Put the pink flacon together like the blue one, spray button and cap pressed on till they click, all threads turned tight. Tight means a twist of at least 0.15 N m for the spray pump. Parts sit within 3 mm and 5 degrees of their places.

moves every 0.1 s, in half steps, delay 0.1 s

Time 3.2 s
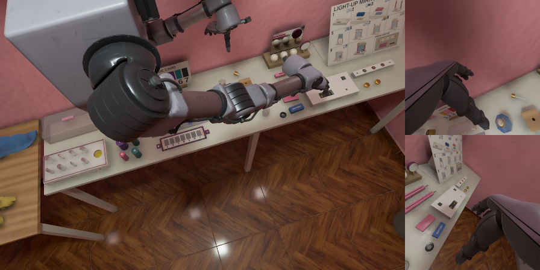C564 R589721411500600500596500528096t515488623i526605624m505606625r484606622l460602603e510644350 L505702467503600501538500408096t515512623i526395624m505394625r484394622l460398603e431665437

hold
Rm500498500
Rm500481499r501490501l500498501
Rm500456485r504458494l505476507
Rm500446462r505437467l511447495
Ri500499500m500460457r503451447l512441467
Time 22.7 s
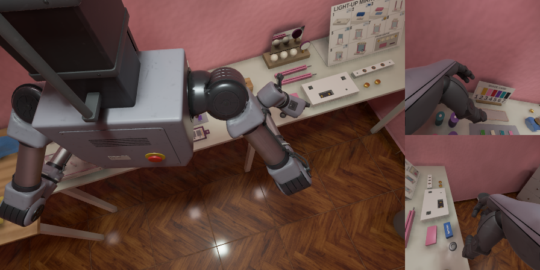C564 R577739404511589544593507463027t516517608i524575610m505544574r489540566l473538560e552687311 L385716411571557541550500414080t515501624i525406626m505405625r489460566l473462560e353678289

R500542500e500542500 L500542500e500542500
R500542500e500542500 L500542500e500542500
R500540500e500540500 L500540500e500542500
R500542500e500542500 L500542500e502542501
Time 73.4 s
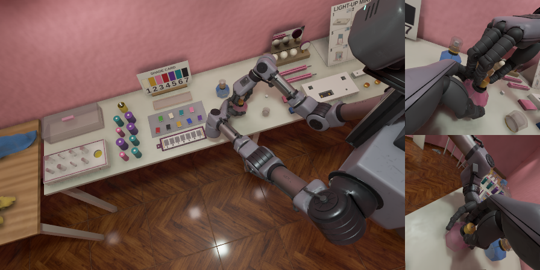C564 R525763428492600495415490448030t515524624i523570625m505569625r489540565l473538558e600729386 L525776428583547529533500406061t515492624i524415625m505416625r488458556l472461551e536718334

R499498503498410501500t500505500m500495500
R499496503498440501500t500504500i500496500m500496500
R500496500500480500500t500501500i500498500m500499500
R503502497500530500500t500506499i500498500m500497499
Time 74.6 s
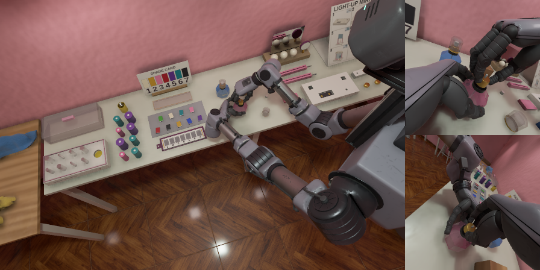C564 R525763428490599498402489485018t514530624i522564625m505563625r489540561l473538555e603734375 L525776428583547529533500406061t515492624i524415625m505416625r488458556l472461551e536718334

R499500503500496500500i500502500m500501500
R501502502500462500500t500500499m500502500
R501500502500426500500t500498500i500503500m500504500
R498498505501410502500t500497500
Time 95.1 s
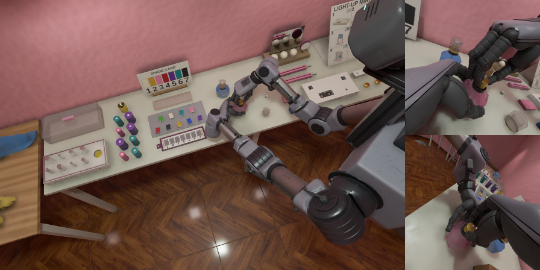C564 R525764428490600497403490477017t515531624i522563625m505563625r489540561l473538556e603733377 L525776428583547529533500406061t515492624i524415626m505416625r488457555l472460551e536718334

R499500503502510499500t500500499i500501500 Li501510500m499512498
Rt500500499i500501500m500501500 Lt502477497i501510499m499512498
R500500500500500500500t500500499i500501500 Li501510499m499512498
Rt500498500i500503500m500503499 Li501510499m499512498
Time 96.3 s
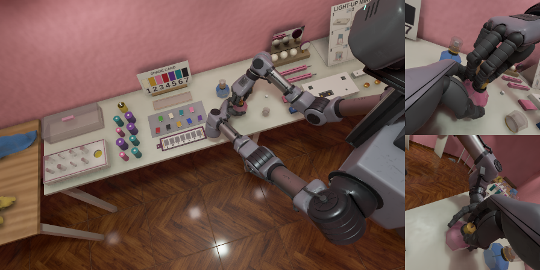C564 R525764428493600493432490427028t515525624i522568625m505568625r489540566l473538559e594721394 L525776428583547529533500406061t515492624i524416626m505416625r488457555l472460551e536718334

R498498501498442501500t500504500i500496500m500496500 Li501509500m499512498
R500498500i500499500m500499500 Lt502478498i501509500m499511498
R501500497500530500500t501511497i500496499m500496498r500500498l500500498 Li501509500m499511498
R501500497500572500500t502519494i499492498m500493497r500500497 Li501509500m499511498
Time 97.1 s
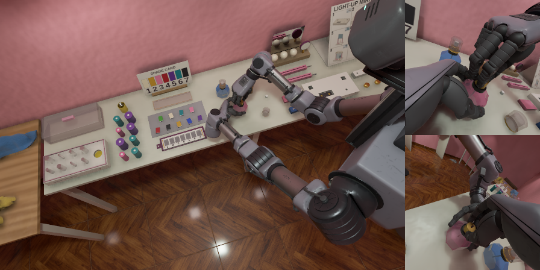C564 R525764428491600496412490454017t514531624i522564625m505563624r489540562l473538557e602732382 L525776428583547529533500406061t515492624i524415626m505416625r488457555l472460551e536718334

R499500498501560502500t501504499i500498500m500499500r500500501l500500501 Li501510499m499512498
R500500500501528502500t500501500i500501500m500501500r500500502 Li501509500m499512498
R499500503500510500500t501500500i500501500m500501500l500500501 Lt502478498i501509500m499511498
R499500503500496500500t501500500i500501500m500501500 Li501509500m499511498
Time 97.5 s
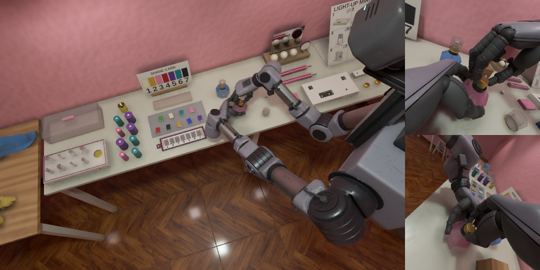C564 R525764428490599499401490488020t514529624i522565625m505564625r489540562l473538557e603734374 L525776428583547529533500406061t515492624i524415625m505416625r488457555l472460551e536718334

R498500501500462500500t500499500i500501500m500501500 Lt502479498i501509500m499511498
R500500500500426500500t500498500i500503500m500503500 Li501509500m499511498
R500498504500408500500t500497500i500503500m500503500 Lt502478498i501509500m499511498
R498498505500404500500t501502500i500499500m500499501r500500503l500500503 Li501509499m499511498
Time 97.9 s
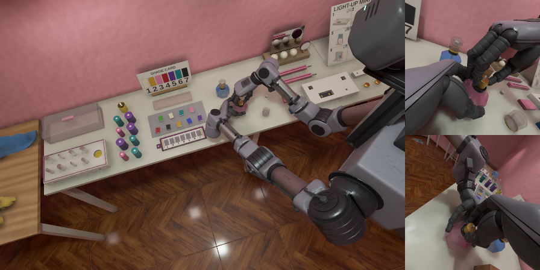C564 R525764428491600496411490455025t514527624i522567625m505567625r489540563l473538557e600729386 L525776428583547529533500406061t515492624i524415626m505416625r488457555l472460551e536718334

R497498503500404500500t501504500i500496500m500496500 Li501510499m499512498
R499498503498408501500m500496500l500500502 Lt502477497i501510499m499512498
R498498501498440501500i500501500m500499500 Li501509500m499512498
R500498500500480500500t501508498i500498499m500498499r500500499l500500498 Lt502478498i501509500m499511498
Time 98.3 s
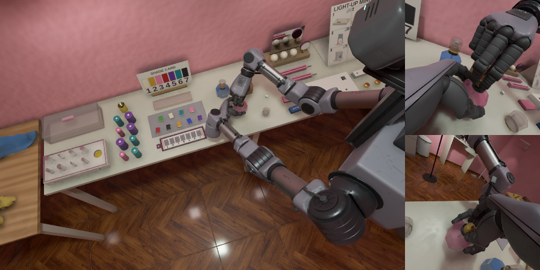C564 R525764428495599491452490413020t515529624i522565625m505564625r489540566l473538560e590716398 L525776428583547529533500406061t515492624i524416625m505416625r488457555l472460551e536718334

R501500497500530500500t501514496i500495499m500495498r500500497 Li501509500m499511498
R503502497500572500500t501515495i500494498m500494497l500500497 Li501509500m499511498
R503502497500592500500t501515495i499493498m500492497r500500497 Li501509500m499511498
R500500496500596500500t502514496r500500497l500500498 Li501509500m499511498
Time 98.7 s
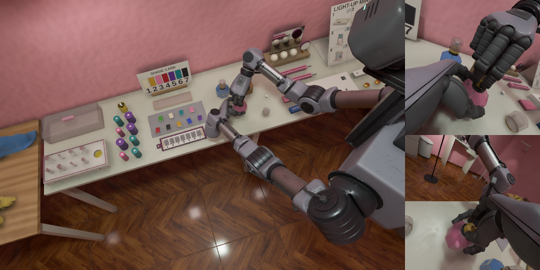C564 R525764428493600493434490426017t514531624i522564625m505564625r489540563l473538557e597725391 L525776428583547529533500406061t515492624i524415626m505416625r488457555l472460551e536718334

R498498496500598500500l500500498 Lt502477497i501510499m499512498
R499500498501590502500t502511497i500496499m500495498 Li501510499m499512498
R497500499501560502500t501504499i500499500m500498499r500500501l500500501 Li501510500m499512498
R498498501500528500500t501500500i500501500m500501500 Li501510500m499512498
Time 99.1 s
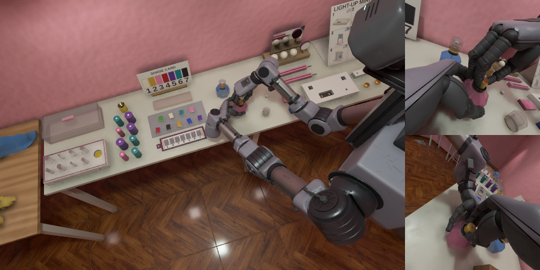C564 R525764428490599498402490482017t512531624i522563624m505564625r489540560l473538555e603734375 L525776428583547529533500406061t515491624i524415625m505415625r488457555l472460551e536718334

Rt502500500i500501500 Lt502478498i501510500m499512498
R499500503500494500500t502500500i500501500m500501500 Li501509500m498512498
R500502500500460500500t502500500i500501500m500501500 Li501509500m498511498
R501500502502426499500t501498500i500503500m500503500 Li501509500m498511498
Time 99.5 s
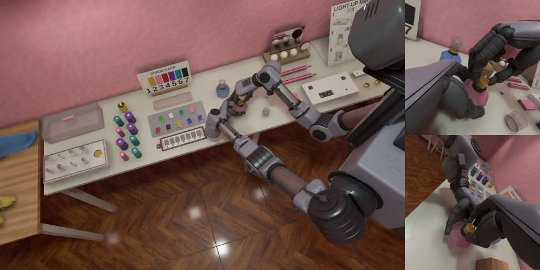C564 R525764428490599498402490484021t513529624i522565625m505565625r489540562l473538556e603734377 L525776428583547529533500406061t515492624i524415626m505416625r488457555l472460551e536718334

R498498505501408502500m500503500 Li501510499m498512498
R498498505498404501500t501502500i500500501m500499500r500500505l500500503 Lt502477497i501510499m498512498
R499498503500404500500t501504500i500497500m500496500 Li501510499m498512498
R499498503500410500500i500496500r500500503 Li501509500m498512498
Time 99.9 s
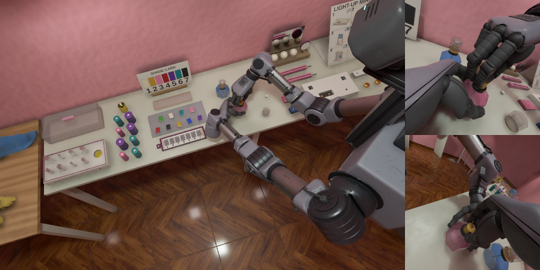C564 R525764428493600493432490428023t515528624i522567625m505566625r489540564l473538558e594722394 L525776428583547529533500406061t515492624i524416625m505416625r488457555l472460551e536718334

R498498501498438501500i500499500m500501500 Li501509500m498511498
R499498498498478501500t500509497i500497499m500498499r500500498l500500499 Lt502478498i501509500m498511498
R503500497500532500500t501517495i500493498m500494498r500500497l500500497 Li501509500m498511498
R503502497499574498500t501515495m500494498l500500498 Li501509500m498511498
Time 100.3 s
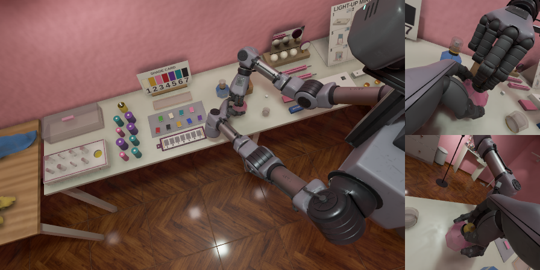C564 R525764429495599491459490410019t515530624i522565625m505565625r489540565l473538559e590717398 L525776428583547529533500406061t515492624i524415626m505416625r488457555l472460551e536718334

R503500497500568500500t501506499i500498500m500498499r500500501l500500501 Li501509500m498511498
R499498498500538500500t502498501i500502501m500501500r500500502 Li501510500m498512498
R496500500500514500500i500502500m500501500 Lt502477498i501510500m498512498
R498500501500502500500t502500500i500501500r500500501l500500501 Li501510499m498512498
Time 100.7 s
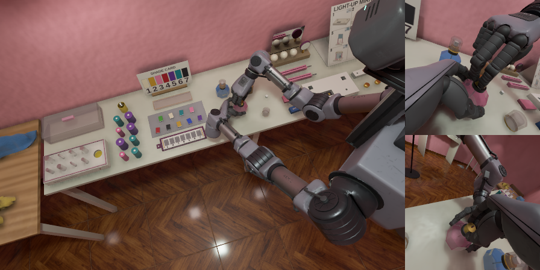C564 R525764428492599493427490432021t514529625i522565625m505565625r489540565l473538559e597725391 L525776428583547529533500406061t515492624i524416626m505416625r488457555l472460551e536718334

R500502500500472500500m500497501 Lt502476497i501509499m498512498
R501502502500432500500 Li501509499m498512498
R497498503500424500500t501504499i500499500m500499500 Li501510500m498512498
R496496502500454500500t501514496i500494498m500496497r500500499l500500498 Li501509500m498512498
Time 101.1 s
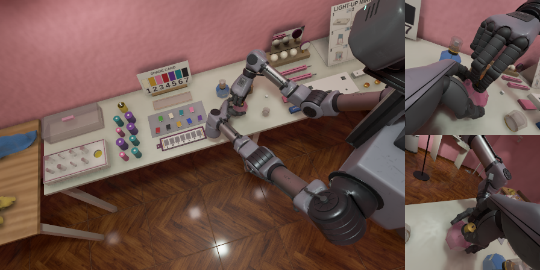C564 R525764428495599491451490414021t515529624i522566625m505563626r489540566l473538559e589715398 L525776428583547529533500406061t515492624i524416625m505416625r488457555l472460551e536718334

R501498497500482500500t502523492i499489497m500492495r500500497 Li501509500m498512498
Rt501520494i499492498l500500497 Li501510500m498512498
R500498500t502521493i499492498r500500497 Lt502477497i501510499m498512498
Rt502523492i499491497m500491496r500500497l500500498 Li501510499m498512498
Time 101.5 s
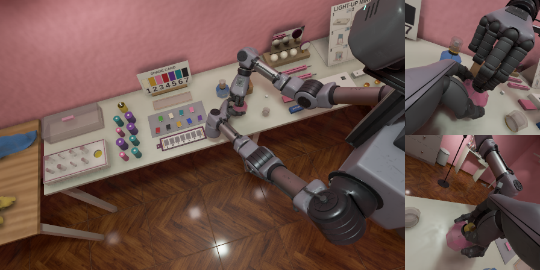C564 R525764428496599491463490408017t515531624i522564625m505563624r489540563l473538557e587712399 L525776428583547529533500406061t515492624i524416626m505416625r488457555l472460551e536718334

R500498500500512500500t502525491i499489497m500490496l500500498 Li501509499m498512498
R499498498500538500500i499490497r500500497l500500498 Li501509500m498511498
R501498497500558500500t502518494i499493498m500492497l500501498 Lt502478498i501509500m498511498
R501500497498566501500t503515495i500494498m500493497r500501497l500501498 Li501509500m498511498
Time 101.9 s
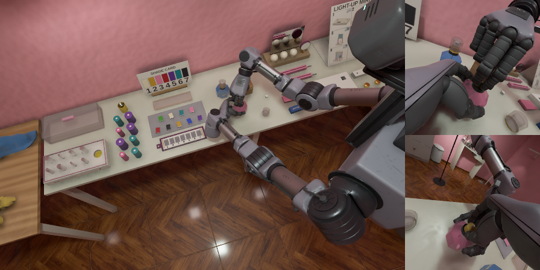C564 R525764428495600492452490413017t514532624i522563625m505564625r489540560l473538555e590717397 L524776428583547529533500406061t515492624i524415625m505416625r488457555l472460551e536718334

R499500498498568501500t504514496i500495498l500501498 Lt502479498i501509500m498511498
R499500498500566500500r500501498l500501498 Li501509500m498511498
R499500498501554502500t506517495i500494498m500492497r500501499 Lt502478498i501509500m498511498
R500498500501530502500t507519493i499493498m500491496r500501499l500501499 Li501510500m498512498
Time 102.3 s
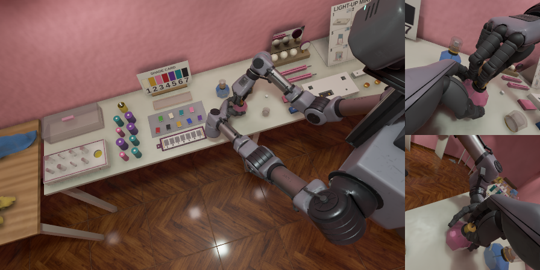C564 R525764428491599495414490449017t511531624i522563624m505564625r488542557l472539552e601730385 L525776428583547529533500406061t515492624i524415626m505415625r488457555l472460551e536718334

Rt509521493r500501499 Lt503477498i501510500m498512498
R497498503 Li501510500m498512498
Ri499492498m500490496 Li501510499m498513497
R499498498500502500500t505512497i500496499m500494498 Lt501488500i501506500m499507499
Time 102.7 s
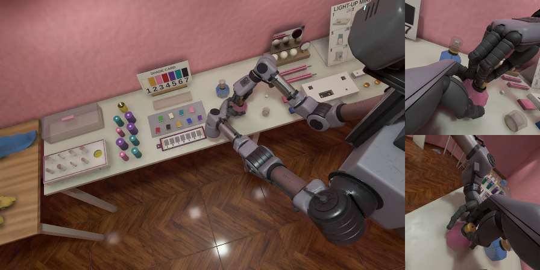C564 R525764428490599496411490455016t511532624i522563625m505564625r488543556l472540551e601731384 L525776428583547529533499405061t515491624i524415626m505415625r488457555l472460551e535718334

R499498498500506500500t500501500i500499500m500499500 L500502500500494500500t500499500i500501500m500501500
R498500501500508500500t500499500i500501500m500501500 L500500500500492500500t500501500i500499500m500499500
hold
Ri500501500m500502500 Lt500501500i500499500m500499500
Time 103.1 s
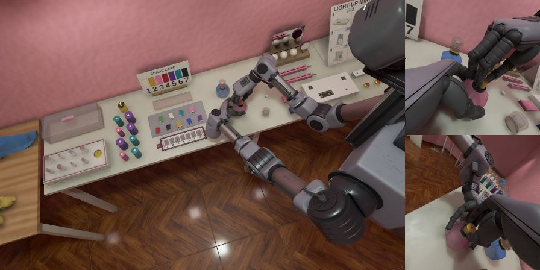C564 R525764428490599496410490458020t510529624i522564625m505564625r488543555l472540551e602731383 L525776428583547531535499406064t515493624i524414626m505414625r488457555l472460551e538720333

Rt501500500i500501500m500502500 Li500499500m500499500
Rt500497500i500504500m500505500 L496498500t500504500i500496500m500496500
Rt503492500i501507500m500506500r500498505l500498504 L492496497t501508500i501493500m500494500r500502504l500502504
R500496500t504492500r500499505l500499504 L482490495t501506500r500503506l500501504
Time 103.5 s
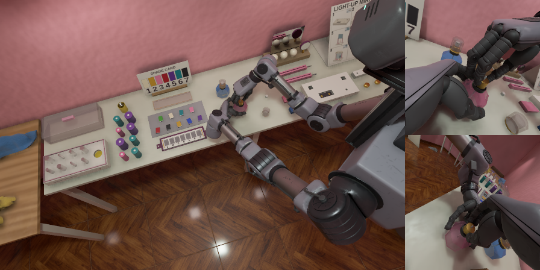C564 R525764428490599496409490459023t510528624i522566625m505567625r488543555l472540551e602731383 L525776428583547531536499407068t514495624i524412626m505412625r488457555l472460551e538721332

R500488500t503495500r500499505l500499505 L473486490t500503500r500502507l500501505
R506472504499500498500t502499500r500499506l500499504 L464480488i500500499r500501506l500501504
R517454512498498496500l500499504 L458476484t500499500r500500504l500501504
R532446527498494496500t501504500i500498500m500497500r500499504 L450472483502502499500t501500500i500499500m500498500r500500503
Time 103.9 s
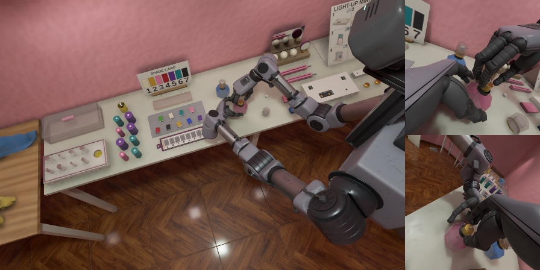C564 R526760429491600496409490459036t514521624i523572625m505572625r489540564l473538557e601731385 L518772426582547532536499407079t515501624i525407625m505407625r489460564l473462557e535720331

R553448544497492493500t500505500i500496500m500495500 L448470482502504499500t500501500
R566466553496490491500 L451472485500504500500t500501500m500499500
R576492560495488489500t500504500i500496500m500496500 L463480486500504500500
R576522560495486489500t501500500i500501500m500499500 L476488491
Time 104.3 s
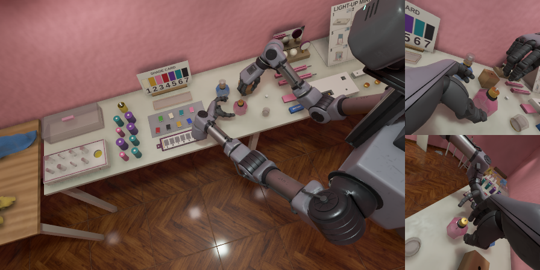C564 R538751438496600494412494453027t515526624i522568625m505567625r489540566l473538559e609729398 L508766422583547530534500406081t515501624i525405626m505406625r489460566l473462559e527716330

R568548552496488491500t501508498i500497499m500496498r500501499l500500499 L492494497
R561568547498490490500t500501500i500499500m500499500r500501500l500500501 L497498497
R553578539498492492500t500503500m500498500l500499500
R540572530497494495500t501509498i500496500m500495499r500500498l500500498
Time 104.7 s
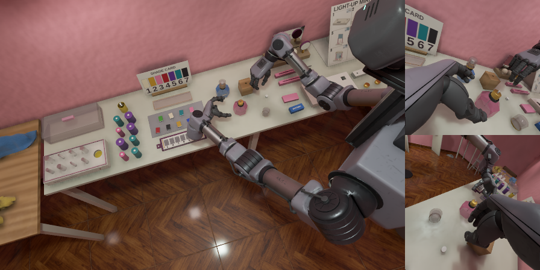C564 R552762449505599491416499446020t515530624i522566625m505565625r489541566l473538559e616727406 L506765422583547529533500406081t515501624i525405626m505406625r489460566l473462559e525715330

R525552521498496496500t500499501i500500501m500501501r500499500l500499500
R512530512i500500501l500500501
R504514505
Rm500501500
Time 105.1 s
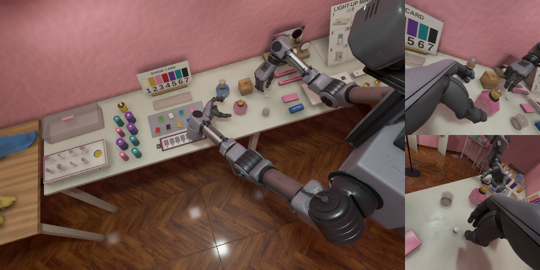C564 R557772453507599490417500444020t515530624i522566626m505565625r489540566l473537559e617726408 L506765421583547529533500406081t515501624i525405626m505406625r489460566l473462559e525715330

hold
R500500500
R503504497
R507508490
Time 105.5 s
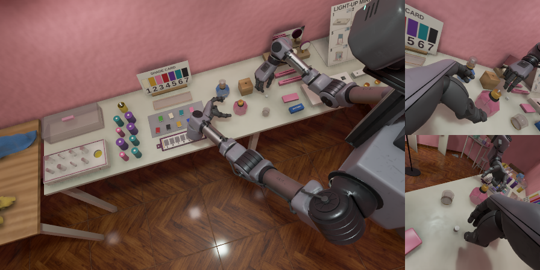C564 R557772452507599490417500444021t515529625i522566626m505565625r489540566l473537560e618726408 L506765421583547529533500406081t515501624i525405626m505406625r489460566l473462559e525715330

R510516484
R514526478
R516532477
R512530483
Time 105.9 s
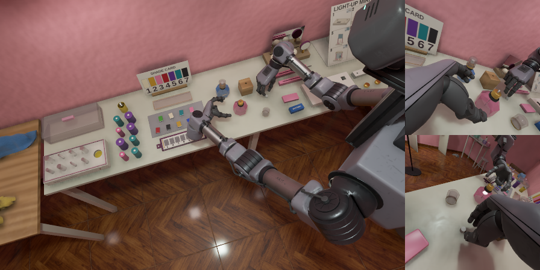C564 R560777448507599490417500444021t515529625i522566626m505565625r489540566l473537560e621730404 L506765421583547529533500406081t515501624i525405626m505406625r489460566l473462559e525715330

R506524493t500504500i500495500m500497500
R501518497t500506500i499493500m500495500
R500510500t500506500i499493500m500495500
R500504500t500506500i499493500m500495500
